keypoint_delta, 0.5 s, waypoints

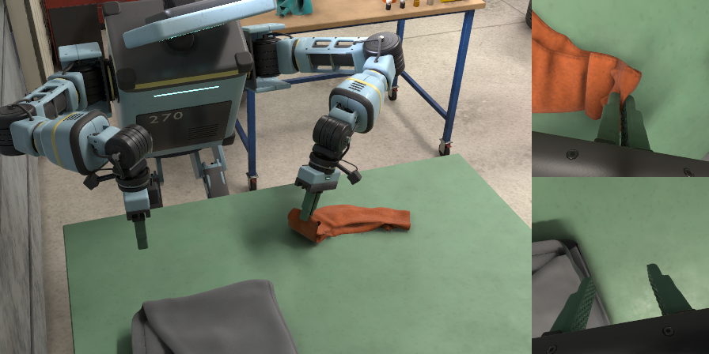R -264 928 1075, 2 100 -9, -24 9 97, 61. L 95 1020 1248, -27 91 -31, -63 -41 -66, 4. Base. Camera 1091, 0 59 81, 100 0 0

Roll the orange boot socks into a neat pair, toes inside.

R500500500500500500500500500 L534512534472472475464476466 B501500500
